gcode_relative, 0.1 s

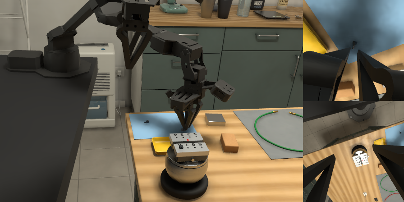R 312 -170 289, -5 0 -100, -3 100 0, 66. L 472 50 23, 5 -4 -100, 57 82 0, 13. Camera 309 -712 473, 7 89 -44, 100 -5 5

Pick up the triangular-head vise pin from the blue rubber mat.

T2 G91 G1 X-0.4 Y-0.2 Z-4.0 A0.2 B0.0 C-0.1 S13.1
